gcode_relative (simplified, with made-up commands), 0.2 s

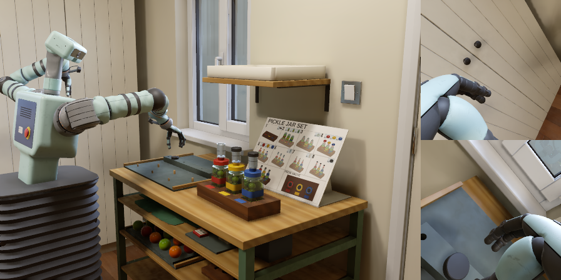R 642 9 100, -1 -1 -100, 100 -8 0, 50, tips 12 8 105, 20 70 105, 5 70 105. L 305 469 345, 0 -1 -100, -41 -91 1, 81, tips 13 10 103, 18 -89 104, 3 -90 105. Base. Camera -505 -1668 525, 62 76 -19, 77 -63 -1

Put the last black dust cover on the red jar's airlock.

T1 G91 G1 X1.8 Y6.5 Z-13.8 A0.0 B0.4 C0.2 S49.6
